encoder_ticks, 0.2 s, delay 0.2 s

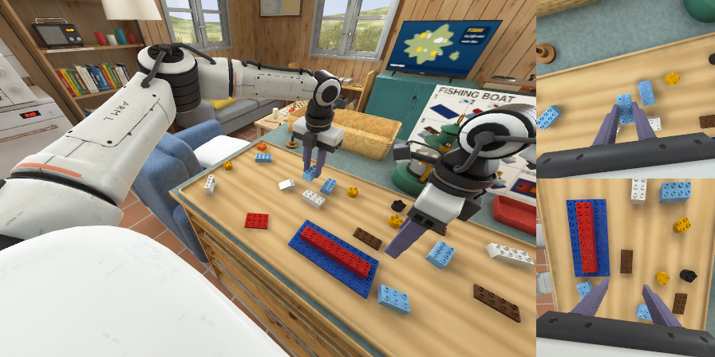R joints 110 18 -110 86 -69 79 -15, 487 -61 68, 0 1 -100, 98 -20 0, 78. L joints 109 30 -113 74 104 -75 34, 594 207 67, 14 -1 -99, -11 -99 -1, 30. Torso joints 274. Base. Camera 138 50 432, 61 45 -65, 59 -80 0
3304,2248,801,3024,1261,2943,1872,78,3284,2394,760,2893,3232,1192,2432,30,274,0,0,2048

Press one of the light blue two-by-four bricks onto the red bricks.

3299,2326,769,2951,1257,2961,1785,78,3340,2383,758,3100,3227,1208,2658,15,275,0,0,2048
